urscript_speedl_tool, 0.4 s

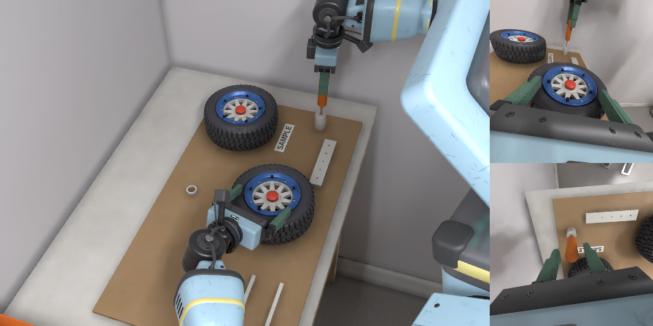R 154 920 1098, -1 100 1, -18 1 -98, 45. L -3 978 786, 52 28 80, 84 -1 -54, 110. Base. Camera 1078, -3 74 68, 100 4 0

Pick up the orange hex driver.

speedl(in_tool([-0.001, 0.000, 0.084, 0.00, 0.00, 0.00]), a=5) # right
rq_move(151) # right
speedl(in_tool([-0.013, 0.002, 0.006, 0.00, 0.00, 0.00]), a=5) # left
rq_move(1) # left
set_base([0.000, 0.000, 0.000])
